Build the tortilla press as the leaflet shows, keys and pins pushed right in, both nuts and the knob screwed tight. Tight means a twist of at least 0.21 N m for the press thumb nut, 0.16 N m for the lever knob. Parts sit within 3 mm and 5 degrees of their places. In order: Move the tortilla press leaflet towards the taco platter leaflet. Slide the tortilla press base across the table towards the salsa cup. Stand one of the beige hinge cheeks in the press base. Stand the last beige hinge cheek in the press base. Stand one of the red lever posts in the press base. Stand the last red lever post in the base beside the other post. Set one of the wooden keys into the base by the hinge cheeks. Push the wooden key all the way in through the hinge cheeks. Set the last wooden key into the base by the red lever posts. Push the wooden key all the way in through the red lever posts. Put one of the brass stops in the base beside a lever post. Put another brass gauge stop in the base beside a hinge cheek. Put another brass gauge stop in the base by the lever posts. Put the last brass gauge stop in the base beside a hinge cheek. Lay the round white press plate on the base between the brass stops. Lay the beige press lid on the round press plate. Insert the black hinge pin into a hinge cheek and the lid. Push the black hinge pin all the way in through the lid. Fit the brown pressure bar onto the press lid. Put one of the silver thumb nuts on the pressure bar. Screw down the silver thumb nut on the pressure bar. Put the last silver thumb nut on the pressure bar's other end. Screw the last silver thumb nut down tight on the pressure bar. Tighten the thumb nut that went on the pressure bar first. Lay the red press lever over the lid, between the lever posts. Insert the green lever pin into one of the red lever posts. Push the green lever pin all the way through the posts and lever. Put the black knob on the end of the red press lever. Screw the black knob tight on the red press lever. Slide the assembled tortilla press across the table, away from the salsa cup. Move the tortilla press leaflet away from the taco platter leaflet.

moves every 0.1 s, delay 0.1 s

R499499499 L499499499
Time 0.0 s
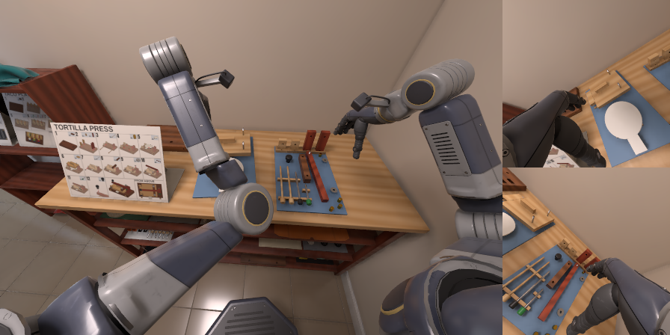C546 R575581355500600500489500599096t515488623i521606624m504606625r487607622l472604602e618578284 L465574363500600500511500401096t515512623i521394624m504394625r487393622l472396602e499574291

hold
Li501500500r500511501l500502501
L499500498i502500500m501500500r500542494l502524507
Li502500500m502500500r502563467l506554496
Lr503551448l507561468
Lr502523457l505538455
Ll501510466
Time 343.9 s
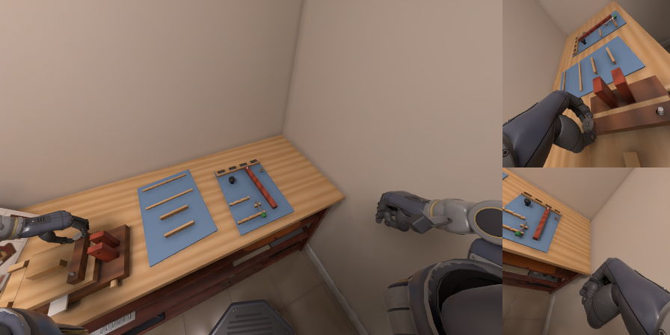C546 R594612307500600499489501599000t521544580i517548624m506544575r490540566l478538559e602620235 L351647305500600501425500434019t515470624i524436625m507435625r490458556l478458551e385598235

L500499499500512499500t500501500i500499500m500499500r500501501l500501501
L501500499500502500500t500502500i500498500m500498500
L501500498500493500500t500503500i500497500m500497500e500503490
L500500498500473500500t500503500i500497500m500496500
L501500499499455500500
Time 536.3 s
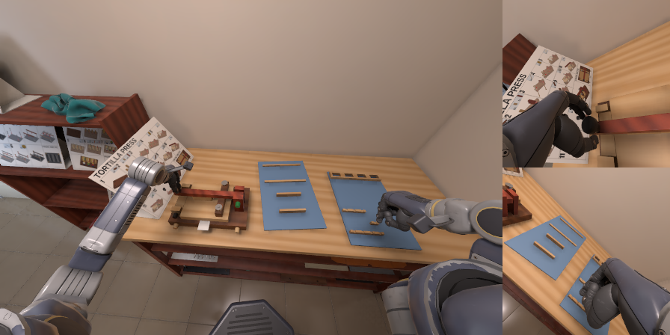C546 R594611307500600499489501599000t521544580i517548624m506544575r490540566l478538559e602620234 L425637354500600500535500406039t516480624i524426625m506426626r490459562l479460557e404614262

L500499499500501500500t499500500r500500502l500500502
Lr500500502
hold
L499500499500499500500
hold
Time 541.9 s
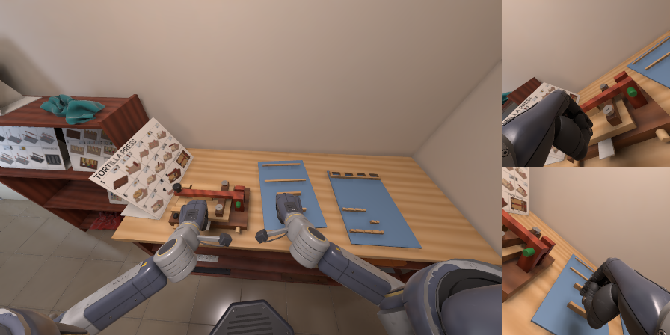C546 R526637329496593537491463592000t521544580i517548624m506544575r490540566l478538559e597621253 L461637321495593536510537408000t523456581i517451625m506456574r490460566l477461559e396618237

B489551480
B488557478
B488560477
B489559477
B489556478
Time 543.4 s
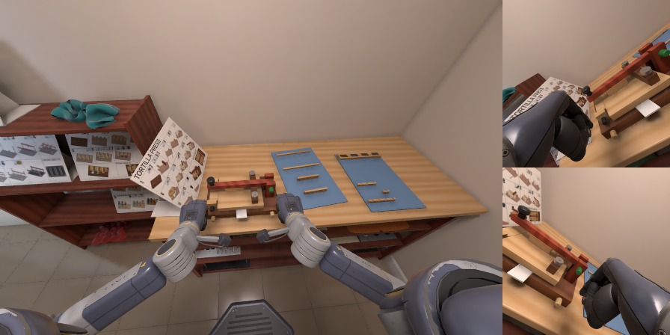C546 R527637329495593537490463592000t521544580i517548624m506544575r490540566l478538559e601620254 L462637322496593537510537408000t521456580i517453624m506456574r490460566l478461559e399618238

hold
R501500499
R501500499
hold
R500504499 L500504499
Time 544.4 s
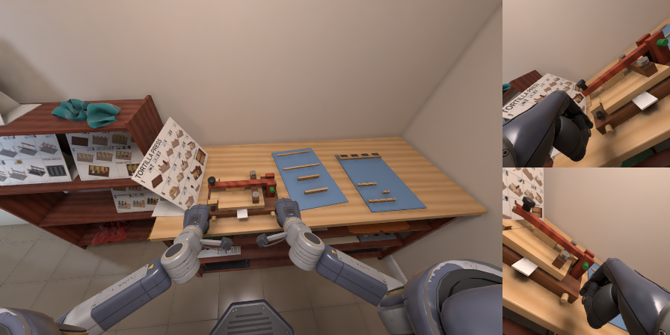C546 R528650331496593538490462592000t521544580i517548624m506544575r490540566l478538559e604619253 L462650324496592538510538408000t521456580i517453624m506456574r490460566l478461559e400618237

R500540504 L500540504
R500535505501500500500 L500535505
R500526507 L500526507
R500515511 L500514511
R500506513 L499506513501500500500
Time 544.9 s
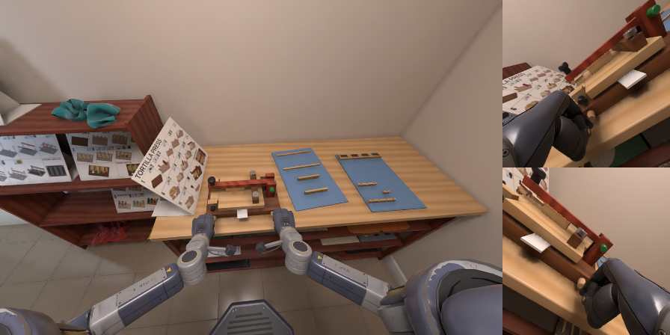C546 R528669335496592539490461591000t521544580i517548624m506544575r490540566l478538559e601622253 L462668327496592538510539408000t521456580i517453624m506456574r490460566l478461559e404621237

R499502511 L499502511
R499500509 L499500509
R499499509i500500501 L499499509
R499499512i499504502 L499499512i500498501
R498499516 L498499516i499497501
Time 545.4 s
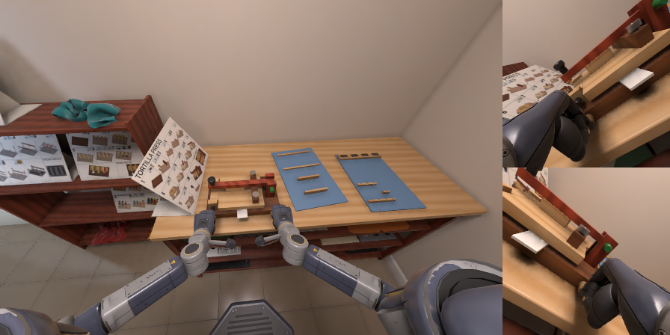C546 R527670341496592539490461592000t521544580i519540621m506544575r490540566l478538559e598623256 L461669334496592539510539408000t521457580i518459622m506456574r490460566l478461559e406622240

R498500520i498509504 L498500520
R498501523i498513506 L497501523
R499502524500501500500i497515507 L496501524i497486506
R500501524i497516507 L495501524i497482508
R501502521i497518507 L495502520
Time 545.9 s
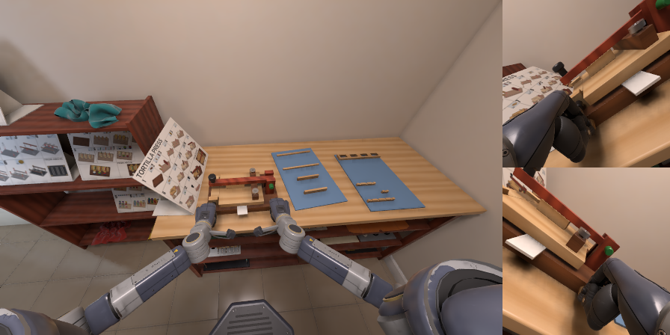C545 R525669350495592539490461592000t521542581i520534618m506544575r490540566l478538559e593626261 L461669343496592539509539409000t521457581i520468616m506457574r490460566l478461559e409624246

Ri497518506 L496503512i496480508
Ri497518506 Li496480507
Ri497517505 L497501503i496479507
Ri497518505 Li496476508
R503501507i496520505 L496501507i496476508
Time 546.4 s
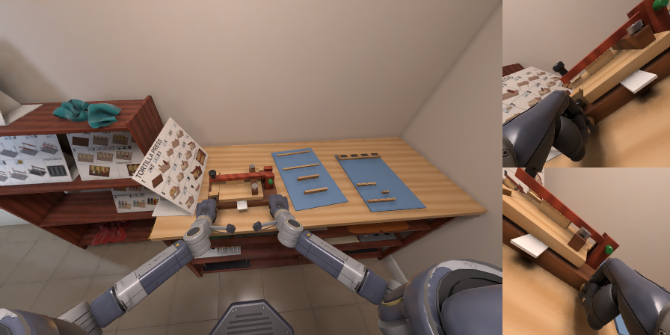C546 R525669352495592539490461592000t521543581i518542623m506544575r490540566l478538559e592626261 L461669345496592539509539409000t521456580i519461620m506456574r490460566l478461559e409624246

R503501512 L495501511i496476508
R502501517i496520505 L495501517
R502501523 L494501523
R502501528501501500500i496522505 L493501528
R503501532i496524506 L492501531
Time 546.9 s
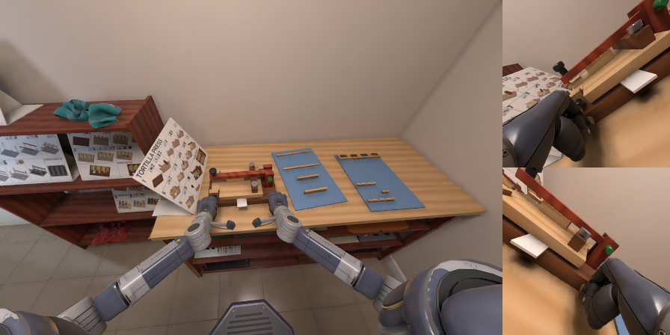C545 R524669358495592539490461592000t521543581i519540621m506544575r490540566l478538559e590627266 L460669351497592539509539408000t521456580i519462620m506456574r490460566l478461559e411624251

R503502534 L491501533501499501500i495475508
R502502534501501499500i495527507 L491502533501499501500i495474508e501494522
R502501535i495529507 L491503534e501493523
R502501535i495529507 L492502533i495473508e503493522
R501500533i495533507 L493501532i495473508e504492522
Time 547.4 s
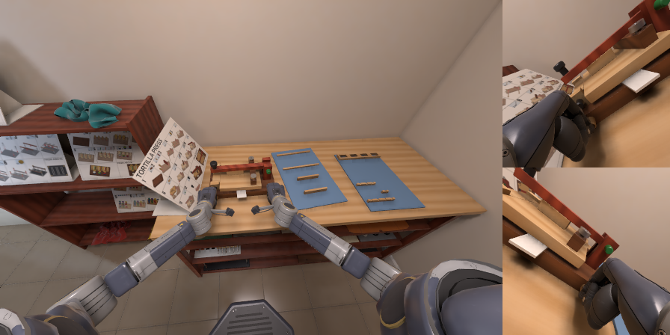C546 R523670372495592539490461591000t521544581i518541622m506544575r490540566l478538559e586624277 L458669364496592539509540409000t521456580i519462620m506456574r490460566l478461559e412621262

R501499532502501500500i495532506 L493500532i495473507e504491523
R500500532i495531505 L494500531502499500500i495474506e505491523
R500499532 L494499530i495474505
R500498532i495529504 L494499531i495473505
R500499533 L494499532i495472505
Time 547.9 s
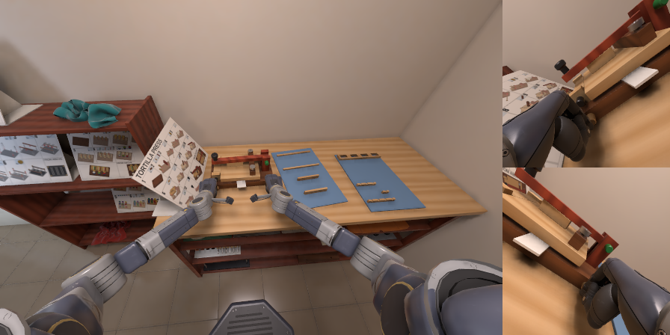C546 R522670385495592540490460591000t521544580i517548624m506544575r490540566l478538559e582620288 L456670377496591540510541409000t521456580i518456623m506456574r490460566l478461559e414617273

R500499533502500500500 L494499532i495472505
R500498532 L494498531
R499498531i496527503 L494498531i495472504
R499498531i496525503 L494498530502500501500
R500498531e484485522 L495498530e513488522
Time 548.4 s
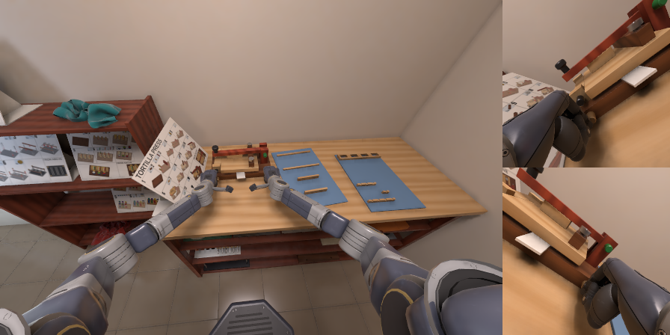C546 R520670398495591541490459591000t521544580i517550625m506544575r490540566l478538559e575615298 L454670391496591540509540409000t521456580i517453624m506456574r490460566l478461559e419612283

R500498532i496525503e482485522 L495498531e515486522
R500498529i496524503e481487518 L495498529501499500500i496475503e516488520
R500497525502501500500i496524503e482489515 L495498524
R500497520i496523503 L496497519
R501497515i496524503 L497497514
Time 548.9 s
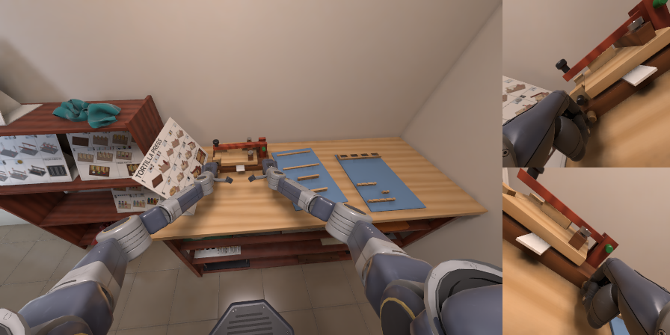C546 R519670410495591542490458590000t521544580i517549625m506544575r490540566l478538559e567609306 L453670402496591541509541409000t521456580i517452625m506456574r490460566l478461559e426607291

R501498511 L497498511
Ri496522503 Li496477503
Ri497521503 L498497504i497479503
hold
Ri497519502 Li497481502
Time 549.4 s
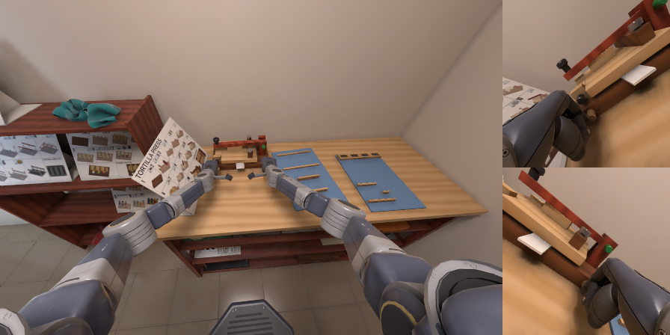C546 R518670412495591542490458590000t521544580i516552626m506544575r490540566l478538559e565608306 L452670404496591541509542410000t521456580i516447626m506456574r490460566l478461559e428606292

Ri497518502
R503497502i497517502 L499498502i497482502
R504497495i497516502 L499497494i497483502
R504496486 L500495485i497484502
R504492479i498514502 L501492479
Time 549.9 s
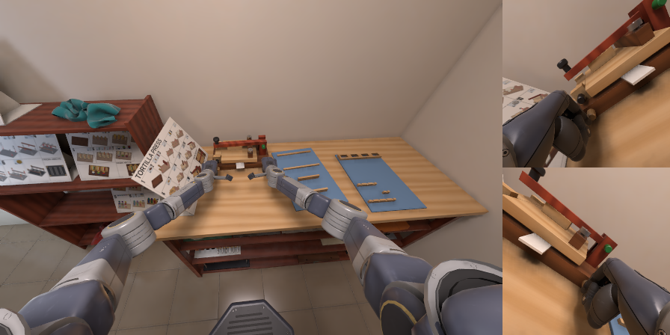C546 R519670409495591542490458590000t521544580i516558627m506544575r490540566l478538559e569610303 L452669401496591541510542410000t521456580i515440628m506456574r490460566l478461559e424608288

R503486475i499503500 L503487476i500504499
R503476473499500500500i501490498 L504477474i502512498e478500487
R503466473498500500500i502485497e527496492 L504467473499500500500i502511498
R503461472498500499500i502487497e526492493 L504461474497500500500i501509498
R503459472497500499500e524492494 L505459474
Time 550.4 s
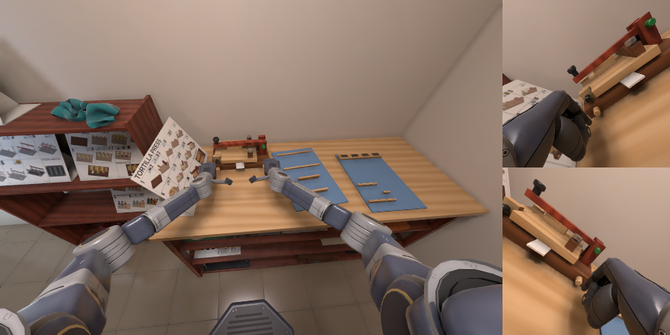C546 R521657396495591541491459591000t521544580i516554626m506544575r490540566l478538559e584611295 L454657389496591541510541410000t521456580i517447626m506456574r490460566l478461559e412608280

R503459473i501496499e521492495 L505460474498500500500
R503462474498500500500e517491497 L505462475497500500500
R502470479498500500500 L504470481
R502479485 L502479487
R501489492 L501489493
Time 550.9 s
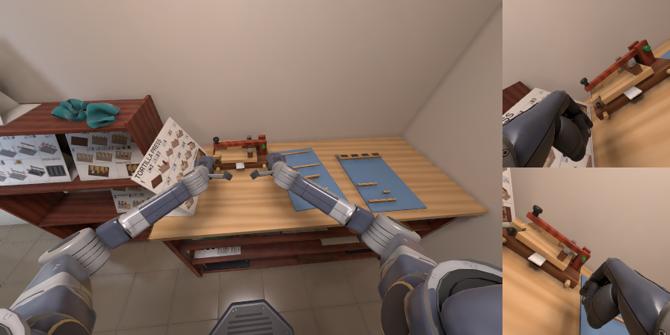C546 R522639383496592538491461592000t521544580i517548625m506544575r490540566l478538559e592608293 L457639377496592538510538408000t521456580i517452625m506456574r490460566l478461559e405604277

R500496498
hold
R500499499 L500499499
hold
B507500500
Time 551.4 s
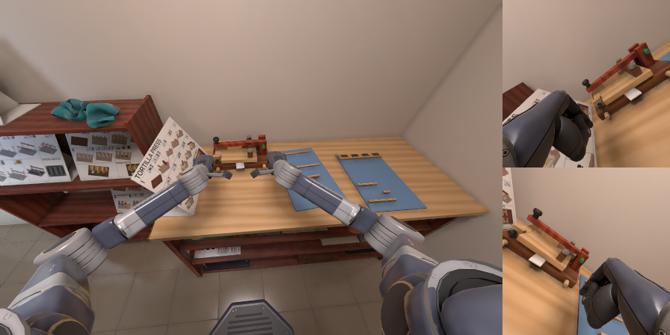C546 R523637382496592538491462592000t521544580i517548625m506544575r490540566l478538559e592608293 L457637376496593538510538408000t521456580i517452625m506456574r490460566l478461559e405603277

B518500500
B530499500
B537499500
B538499500
B531500500
